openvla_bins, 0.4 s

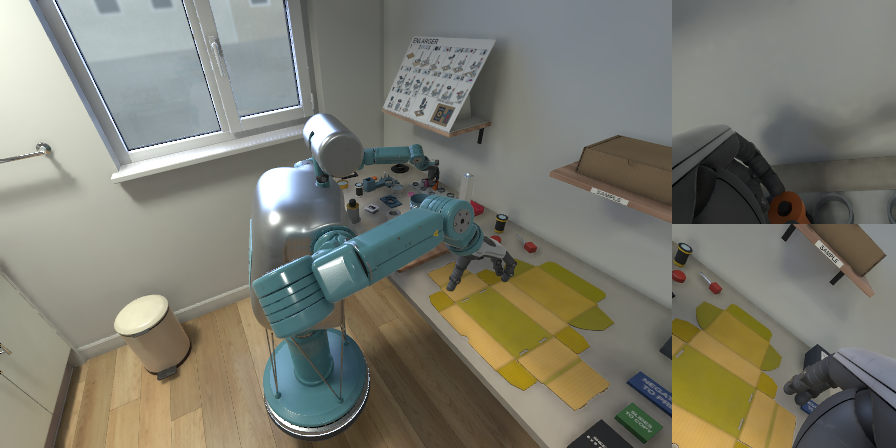R 298 118 664, 9 82 57, 97 -21 15, 96, tips 15 -12 123, 21 106 124, 4 106 125. L 483 -195 1519, 34 85 40, -52 52 -67, 13, tips 17 -27 106, 17 -66 108, 6 -43 74. Base. Camera 1541, -9 -82 -57

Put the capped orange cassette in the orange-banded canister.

128 128 128 128 128 128 255 128 128 128 128 128 128 128 128 128 128 128 128 128 128 128 0 128 124 126 129 132 126 128 128 124 128 128 128
